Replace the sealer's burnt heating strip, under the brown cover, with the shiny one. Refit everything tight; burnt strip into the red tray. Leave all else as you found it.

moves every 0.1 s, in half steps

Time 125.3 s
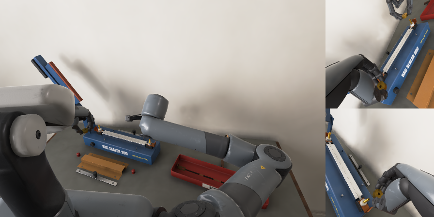C533 R486630409499600505493495600018t517530623i525565624m506564624r487541558e569605342 L416632420497600509428504431018t516471623i525437625m506437625r487459558e340611334

R479492472r500501499 L557464573r500499499
R492514490 L549480561m500503498
R500516498 L529502537500500498500
L509520514
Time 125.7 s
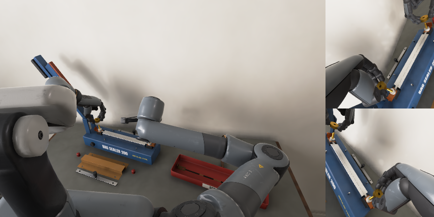C533 R485631407499600503495497600018t517530623i525565624m506564624r487542557e568605343 L425630431498600508428504431018t516471623i525437625m506437624r487458557e350613349

L500518500
hold
R500500500
hold
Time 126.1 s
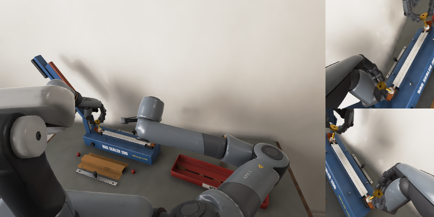C533 R484631407499600503494497600018t517530623i525565624m506564624r487542557e568605343 L424631431498600508428504431018t516471623i525437625m506437624r487458557e350614348

hold
hold
R498504500 L500504502
R500510500 L503510503
R500512502 L502512502
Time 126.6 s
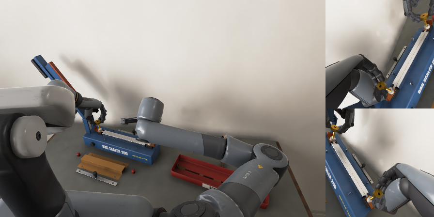C533 R484632407499600503494497600018t517530623i525565624m506564624r487542557e568606343 L425632431498600508428504431018t516471623i525437625m506437624r487458557e351615349

R500510500 L500512500
R500508498 L500510500
R500508498 L500508500
R500506502
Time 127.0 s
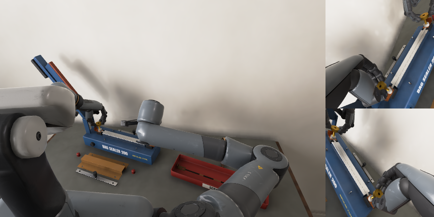C533 R484634407499600503494497600018t517530623i525565624m506564624r487542557e568607343 L425635431498600508428504431018t516471623i525437625m506437624r487458557e350616348

hold
hold
hold
R500508500 L498508500
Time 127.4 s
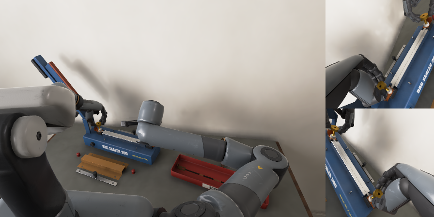C533 R484635407499600503494497600018t517530623i525565624m506564624r487542557e568607343 L425635431498600508428504431018t516471623i525437625m506437624r487458557e350616348

R500516498 L498518500
R500522498 L500522500
R500520500 L500520500
L500512500
